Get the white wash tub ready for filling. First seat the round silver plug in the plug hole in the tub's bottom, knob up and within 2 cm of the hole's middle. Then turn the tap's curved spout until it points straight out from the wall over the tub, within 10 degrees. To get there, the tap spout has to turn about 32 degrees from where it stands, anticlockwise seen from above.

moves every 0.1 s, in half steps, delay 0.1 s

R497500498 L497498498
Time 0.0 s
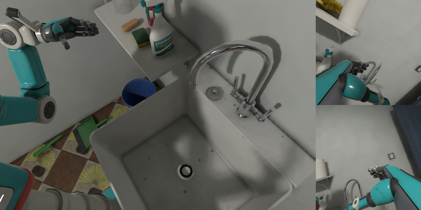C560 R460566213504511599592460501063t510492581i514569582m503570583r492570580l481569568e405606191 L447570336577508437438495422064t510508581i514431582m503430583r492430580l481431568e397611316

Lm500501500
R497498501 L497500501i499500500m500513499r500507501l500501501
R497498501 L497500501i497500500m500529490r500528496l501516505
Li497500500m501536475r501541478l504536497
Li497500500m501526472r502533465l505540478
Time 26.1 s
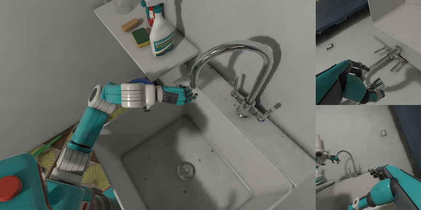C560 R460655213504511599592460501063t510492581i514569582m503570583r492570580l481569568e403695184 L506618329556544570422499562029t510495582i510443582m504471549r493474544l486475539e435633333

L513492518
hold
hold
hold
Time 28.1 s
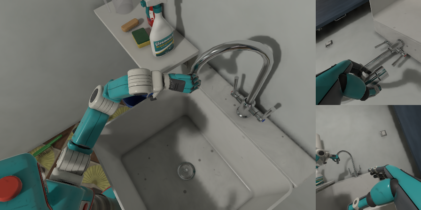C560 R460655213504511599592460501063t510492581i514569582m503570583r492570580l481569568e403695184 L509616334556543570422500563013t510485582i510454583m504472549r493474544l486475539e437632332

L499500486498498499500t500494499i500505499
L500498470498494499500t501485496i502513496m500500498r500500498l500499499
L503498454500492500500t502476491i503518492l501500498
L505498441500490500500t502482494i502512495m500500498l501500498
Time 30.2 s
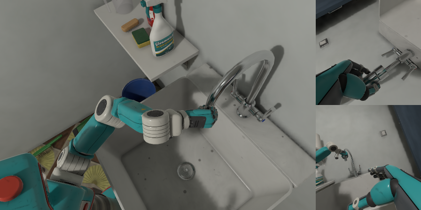C560 R460655213504511599592460501063t510492581i514569582m503570583r492570580l481569568e403695184 L517616309543544579413499548010t511483582i511456583m504470541r494472537l486472533e447624317

hold
Lt500493498i501507498
Lt499500500i499500500
L497500498t500502500i499498500
Lt500504500i499496500
L496500500t500510500i500490500m500501502r500500501l500500501
Lt500519500i500481500m500500504r500502502l500501503
L493500492m500500504r500501504
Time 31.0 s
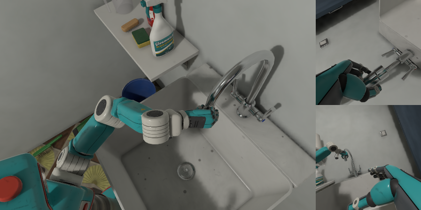C560 R460655213504511599592460501063t510492581i514569582m503570583r492570580l481569568e403695184 L516617309543544579413500549022t511491582i510447583m504471542r494472538l486473534e447624317

L485498478m500500504l500501504e499492493
L471500461t499503500m500500503r500500502e498488492
L457504446m500501503r500500501l501501502e497490494
L443514441r500500501l500500501e497494496
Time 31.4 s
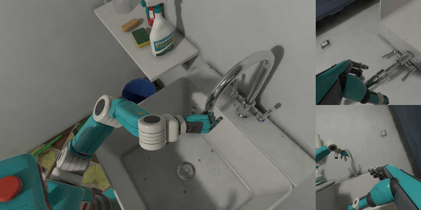C560 R460655213504511599592460501063t510492581i514569582m503570583r492570580l481569568e403695184 L513617303543544579413500549043t510505582i510434583m504471547r494473541l486474538e446622317

L434526445m500500501r500500501l500500501e494498503
L436530458r500500501e494500506
L448526471r500500501
L466518483r500500501
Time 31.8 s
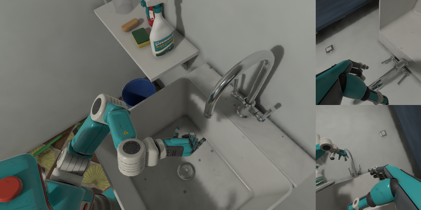C560 R460655213504511599592460501063t510492581i514569582m503570583r492570580l481569568e403695183 L500622292544544579413500549042t510504582i510434583m504471549r494473543l486474539e445622318

L483508493
hold
hold
hold
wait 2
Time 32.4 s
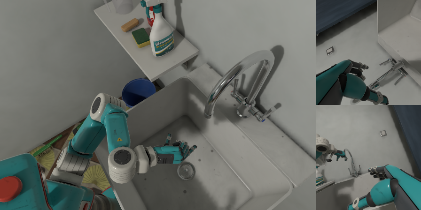C560 R460655213504511599592460501063t510492581i514569582m503570583r492570580l481569568e403695184 L497624291543544579413500549042t510504582i510434583m504471549r494473543l486474539e445622318

L500500500
hold
hold
hold
hold
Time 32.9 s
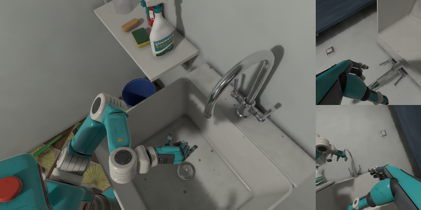C560 R460655213504511599592460501063t510492581i514569582m503570583r492570580l481569568e403695184 L498624291543544579413499549042t510504582i510434583m504471549r494473543l486474539e445622318

hold
hold
hold
hold
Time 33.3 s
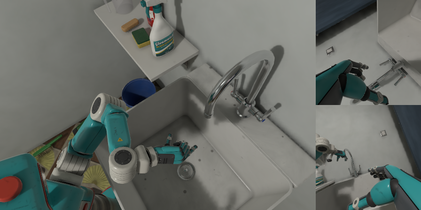C560 R460655213504511599592460501063t510492581i514569582m503570583r492570580l481569568e403695184 L498624291543544579413499549042t510504582i510434583m504471549r494473543l486474539e445622318

hold
hold
hold
hold
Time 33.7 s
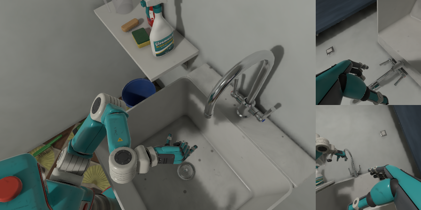C560 R460655213504511599592460501063t510492581i514569582m503570583r492570580l481569568e403695184 L498624291543544579413500549042t510504582i510434583m504471549r494473543l486474539e445622318

done
